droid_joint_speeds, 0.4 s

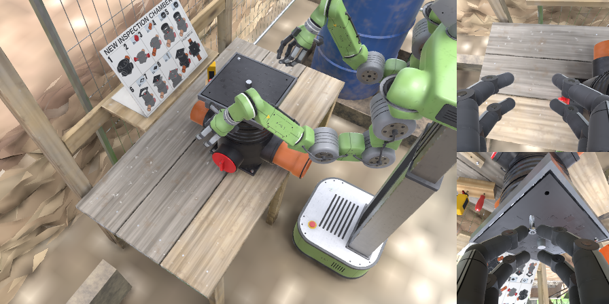R joints -15 -10 85 69 81 -150 -47, 514 -3 510, 37 41 -83, -73 69 2, 9, tips 18 -12 147, 18 12 147, -18 13 146, -18 -12 146. L joints 26 -5 79 57 48 -120 111, 589 415 455, 55 14 -82, 10 -99 -10, 45, tips 19 30 147, 18 -31 146, -18 -31 147, -18 31 147. Torso joints 711. Base. Camera 121 1011 1474, 30 -47 -83, -84 -54 0

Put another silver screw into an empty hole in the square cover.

[-0.11, -0.16, -0.26, 0.34, -0.24, 0.20, -0.13, 0.95, 0.000, 0.000, 0.000, 0.000, 0.000, 0.000, 0.000, 0.000, 0.000, 0.000, 0.000, 0.000, 0.00, 0.00, 0.00, 0.00, 0.00, 0.00, 0.00, 0.64, 0.000, 0.000, 0.000, 0.000, 0.000, 0.000, 0.000, 0.000, 0.000, 0.000, 0.000, 0.000, 0.000, 0.000, 0.000, 0.000]
